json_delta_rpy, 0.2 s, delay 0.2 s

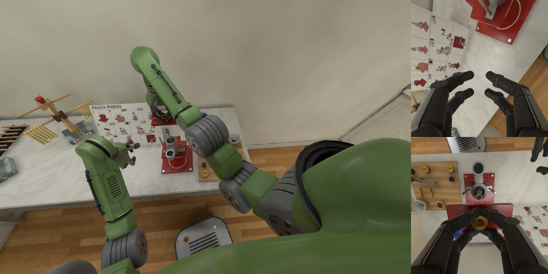R 593 -1 381, 2 -1 -100, 26 96 0, 0, tips 19 -3 146, 18 6 147, -18 6 146, -18 -5 147. L 523 214 261, 45 2 -89, -89 -10 -45, 21, tips 18 19 147, 18 -18 146, -18 -18 146, -18 18 146. Base. Camera 104 -24 840, 56 -20 -81, -34 -94 0

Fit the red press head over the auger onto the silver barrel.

{"right": {"position": {"x": -14.3, "y": 3.3, "z": -1.9}}, "left": {"grip": 0.17}}
